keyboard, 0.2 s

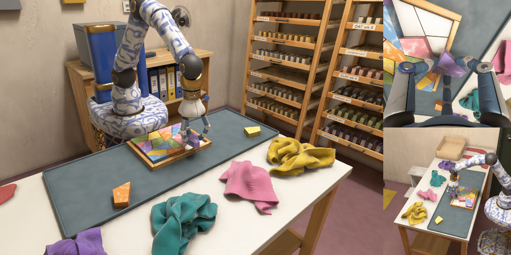R -1 447 759, 1 100 0, 42 -1 -91, 39, tips 0 -28 146, 24 14 146, -24 13 146. Base. Camera 531, 0 48 88, 100 1 0

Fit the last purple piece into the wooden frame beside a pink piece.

> f1 w12 e20 x15
